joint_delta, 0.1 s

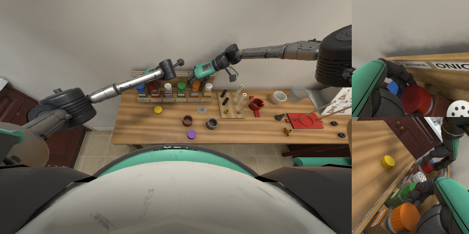R joints 86 30 -126 62 -11 50 64, 520 -110 927, 12 21 -97, -19 97 18, 41, tips 13 17 124, 24 71 125, 6 73 125, -10 43 56, -22 42 51. L joints 52 20 -74 83 11 -101 99, 519 122 927, 3 15 -99, -70 -70 -13, 39, tips 13 -19 124, 24 -73 125, 6 -73 125, -10 -43 56, -22 -42 51. Torso joints 395. Base. Head 0 63. Camera 68 0 1433, 44 0 -90, 0 -100 0

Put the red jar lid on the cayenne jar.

R494498502494501501496485t502523495i499492499m500489496r500500500l501500500 L498498499495498504501485t503472492i498516496m500512496r500501500l501501501 B500500500
